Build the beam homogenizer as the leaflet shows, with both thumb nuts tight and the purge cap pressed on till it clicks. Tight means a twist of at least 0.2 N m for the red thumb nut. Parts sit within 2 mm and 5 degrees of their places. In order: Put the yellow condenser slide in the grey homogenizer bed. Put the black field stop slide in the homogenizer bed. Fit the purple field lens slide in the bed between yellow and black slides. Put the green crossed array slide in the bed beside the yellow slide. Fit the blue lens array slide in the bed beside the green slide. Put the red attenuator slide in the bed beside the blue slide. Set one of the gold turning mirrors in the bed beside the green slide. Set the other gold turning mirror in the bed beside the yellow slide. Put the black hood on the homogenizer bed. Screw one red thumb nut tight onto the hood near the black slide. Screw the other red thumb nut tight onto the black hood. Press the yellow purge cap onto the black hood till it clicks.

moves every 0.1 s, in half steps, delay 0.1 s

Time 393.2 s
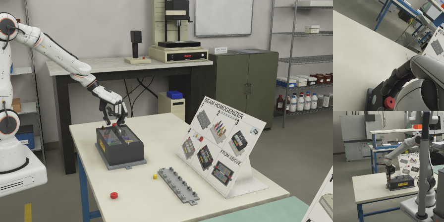C516 R431626631501600500600499503030t522543676i534591678m510597680r486557594l469556584e348508554

R509500455m499491498
R520502467i499495499
R525500490i498493498m500500499
R523500516i499496499m500502500
R516498535i500499500
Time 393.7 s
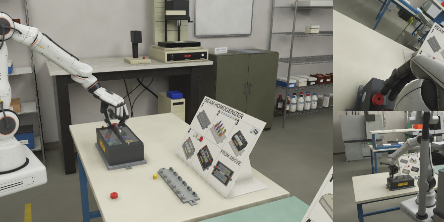C516 R435626624500600500600500503025t522543676i534590678m508589677r486557594l469556584e346507550

R499498542i501501500
R489498541
R480498527t505506499i500501500
R474500504
R475498480t500501500
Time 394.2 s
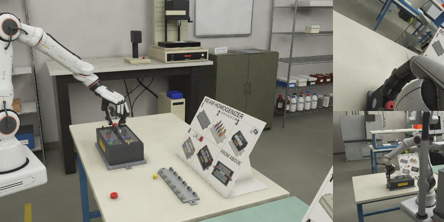C516 R434626633500600499600500503027t521542676i534590678m509591678r486557594l469556584e349508556

R483500461
R495500452t499499500m500494498
R509500455m500492498
R520502467m500495499
R525500490i499493499m500499500
